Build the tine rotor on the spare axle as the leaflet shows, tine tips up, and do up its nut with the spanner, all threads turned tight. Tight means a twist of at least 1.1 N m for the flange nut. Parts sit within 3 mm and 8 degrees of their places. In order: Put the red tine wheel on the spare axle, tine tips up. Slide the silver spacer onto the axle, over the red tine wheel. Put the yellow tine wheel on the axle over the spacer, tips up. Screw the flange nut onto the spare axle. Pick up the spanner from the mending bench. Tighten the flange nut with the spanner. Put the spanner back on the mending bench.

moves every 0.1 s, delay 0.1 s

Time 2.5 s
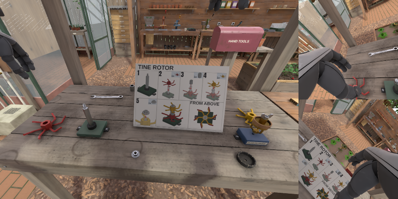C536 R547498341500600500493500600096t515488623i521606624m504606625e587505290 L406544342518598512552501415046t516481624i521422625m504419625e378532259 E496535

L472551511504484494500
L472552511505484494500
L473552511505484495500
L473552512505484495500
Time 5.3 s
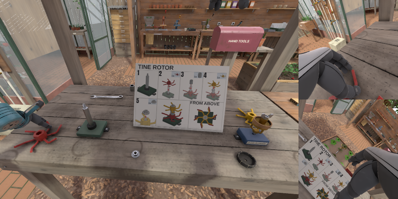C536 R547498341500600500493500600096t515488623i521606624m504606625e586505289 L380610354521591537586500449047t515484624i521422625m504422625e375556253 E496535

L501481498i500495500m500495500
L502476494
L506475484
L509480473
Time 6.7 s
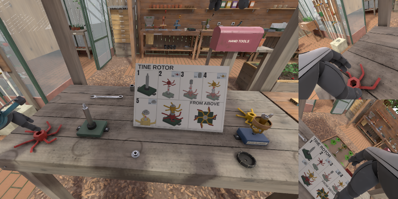C536 R547498341500600500493500600096t515488623i521606624m504606625e586505290 L386595338522590537586500449056t515489624i521418625m504418625e369550239 E496535

L497511502
L495520503500500501500e501502503
L494526504t500496500i500503500m500503500e501501504
L496525503t500495500m500501500e502504506
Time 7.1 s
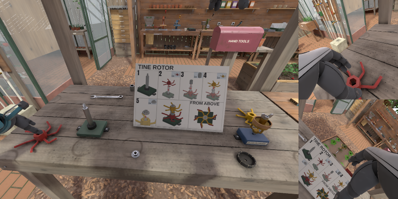C536 R547498341500600500493500600096t515488623i521606624m504606625e587505290 L384603339521591536586500449055t515488624i521418625m504418625e370551240 E496535

L498521502t501483498i500510499m500505499
L499516500t500498500i500503500m500504500
L500512500t501490499i500507499m500505499
L500507500t500506501i500498500m500501500
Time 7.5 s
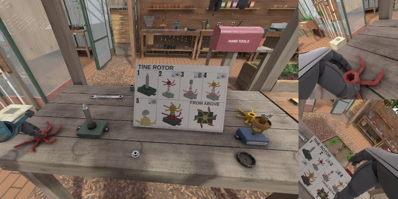C536 R547498341500600500493500600096t515488623i521606624m504606625e587505290 L384610339521591537586500449040t515479624i521425625m504423625e370553241 E496535

L500503500499500500500
Lm500499501
hold
Lt500497500i500502500m500502500
Lt500494500i500504501m500505500
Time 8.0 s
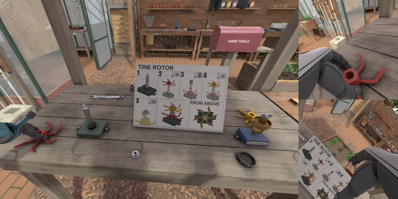C536 R547498341500600500493500600096t515488623i521606624m504606625e587505290 L384611339521591536586500449045t515483624i521423625m504423625e370553241 E496535

Lm500505500
Lt500496500i500504500m500505500
Lt500496500i500506500m499500500
Li500504499m500501499
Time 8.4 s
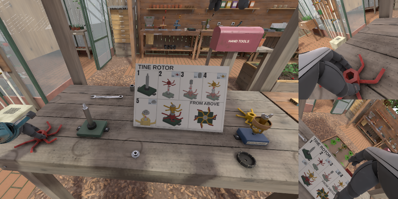C536 R547498341500600500493500600096t515488623i521606624m504606625e587505290 L383611339521591536586500449035t516477624i521428626m504427625e370553241 E496535

Lt501484496i500511497m500506498
Lt502471490i499519494m501510497
L500499500t503469489i499520494m500510497
L500494500i499521494m500511497
L500488500t503472490i499520494
L502480501501501500500t503474491i500519495m501510497
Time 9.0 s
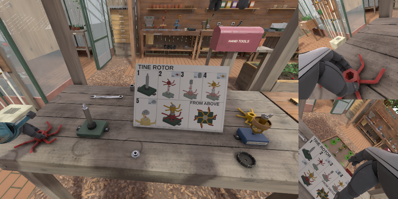C536 R547498341500600500493500600096t515488623i521606624m504606625e587505289 L384610339522591535586500449031t515475624i521429625m504429625e370552241 E496535

L506475501501503500500t502477493i500517496m501509498
L512467503500505500500t502480494i500515496m500508498
L518460505500508500500t502482495i499513497m500507498
L524454506500510500500t502484496i499511497m500506498
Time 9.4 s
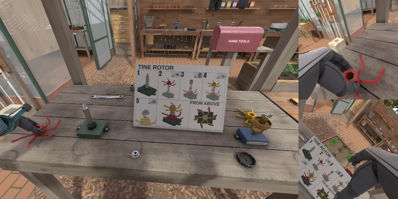C536 R547498341500600500493500600096t515488623i521606624m504606625e587505290 L387598340523591535583500444032t515476624i521429625m504429625e370550241 E496535

L526450506500511500500t502486497i499510498
L527448507500512500500t502487497m500505498
L528448507500512500500t502486497e504486514
L529450507500512500500t502484497
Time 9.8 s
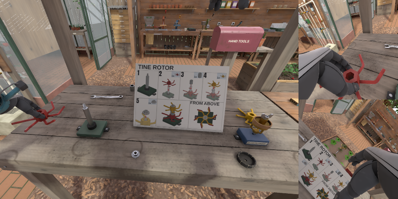C536 R547498341500600500493500600096t515488623i521606624m504606625e587505290 L398578343529591530573500431032t515477624i521430625m504429625e371545246 E496535

L532454508500512500500t502484496
L541467510500513500500
L548482513500514500500
L552498513500513500500
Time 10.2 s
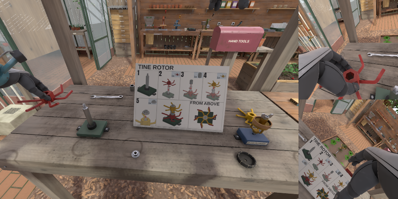C536 R547498341500600500494500600096t515488623i521606624m504606625e587505290 L414561347534591525559500419032t515476624i521429626m504429625e376541257 E496535

L549509512500511500500e514500524
L541515510500509500500
L530514507501507499500
L516514504
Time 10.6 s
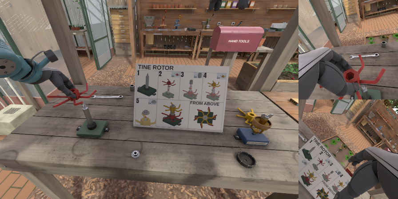C536 R547498341500600500493500600096t515488623i521606624m504606625e587505290 L433566351537591519545500411032t515476624i521429626m504429625e381543266 E496535

L505511501500501500500
L500506500
hold
hold
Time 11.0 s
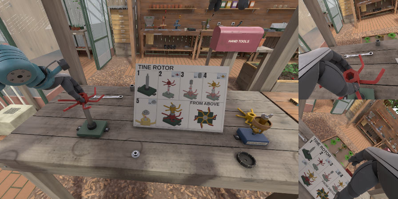C536 R547498341500600500493500600096t515488623i521606624m504606625e587505290 L436570352538591518543500410032t515476624i521429626m504429625e382544266 E496535

L499504499501500500500
L498509499502499499500
L499514499
L500516500501500500500
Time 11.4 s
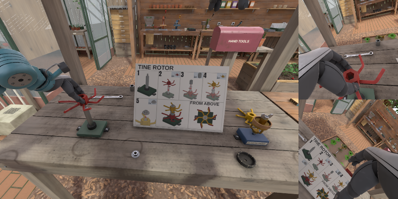C536 R547498341500600500493500600096t515488623i521606624m504606625e587505290 L435573352538590520544501410032t515476624i521429626m504429625e381546265 E496535

L500515500
L499512500
L499510499
L500508499
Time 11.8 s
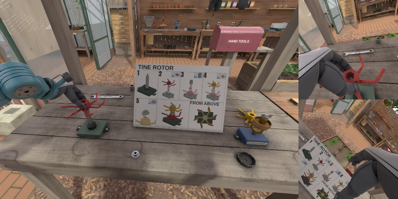C536 R547498341500600500493500600096t515488623i521606624m504606625e587505290 L435579352538590520544502410032t515476624i521429626m504429625e380548265 E496535

L501504500
hold
hold
hold
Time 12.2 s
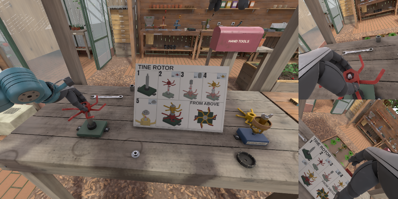C536 R547498341500600500493500600096t515488623i521606624m504606625e587505290 L435581352538590520544502410032t515476624i521429626m504429625e380549265 E496535

L500503499
L500508499
L500517500t501484496i500511497e499503499
L500523500
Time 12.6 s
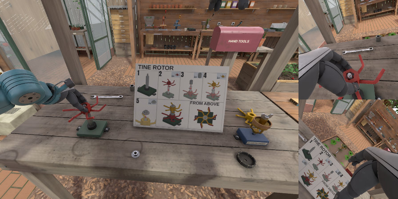C536 R547498341500600500493500600096t515488623i521606624m504606625e587505290 L435584352538590520544502410032t515476624i521429626m504429625e380550264 E496535

L500527500
L500527499
L500525499t502482495i500512497m500506498
L500521500
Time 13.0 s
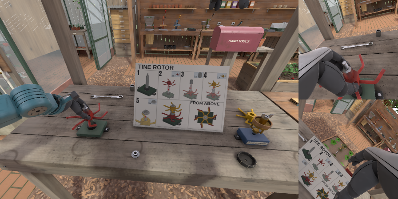C536 R547498341500600500494500600096t515488623i521606624m504606625e586505289 L435595352538590520544502410032t515476624i521429625m504428625e380554263 E496535

L500516500i500513497m500507498
L500511500t502486497i500510498m500505499
L500507500t501495499i500503499m500502499
L500503500t500501500i500499500m500499500
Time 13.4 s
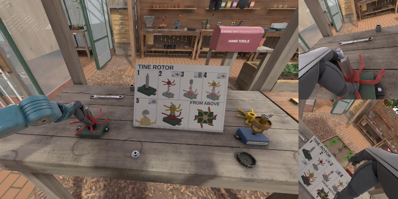C536 R547498341500600500493500600096t515488623i521606624m504606625e586505289 L435602352538590520544502410032t515476624i521429625m503428625e380556263 E496535

L500501500t500501500i500499500m500499500
Lt500502500i500498500m500498500
Lt500502500i500498500m500497500
Lt500506500i500495500m500494500
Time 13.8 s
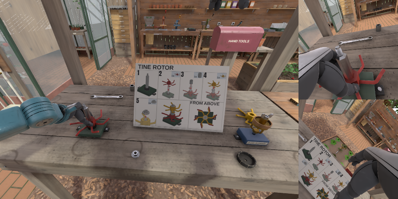C536 R547498341500600500493500600096t515488623i521606624m504606625e586505290 L435602352538590520544502410038t515479624i521426625m503426625e380557264 E496535

Lt500509500i500492500m500492500
Lm501495500
hold
L500499499t500501500i499500500m500501500
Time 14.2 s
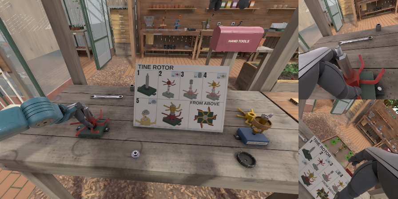C536 R547498341500600500493500600096t515488623i521606624m504606625e586505290 L435602352538590520544502410053t515487624i521419626m504419625e380557264 E496535

L500495499i500501500
L500488500
L500479501
L500472500e499486501
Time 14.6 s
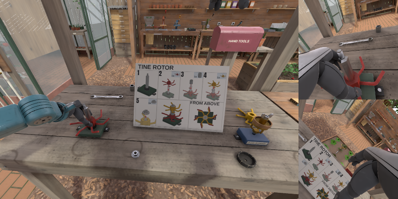C536 R547498341500600500494500600096t515488623i521606624m504606625e586505290 L435597352538590520544502410052t515487624i521420626m504420625e380555264 E496535

L500469500
L499468499
L494470498
L486473496
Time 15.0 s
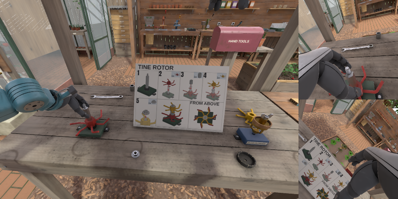C536 R547498341500600500493500600096t515488623i521606624m504606625e586505290 L434584352538590520544502410052t515487624i521420626m504420625e379550263 E496535

L472482491
L459491487
L450498486
L445501488
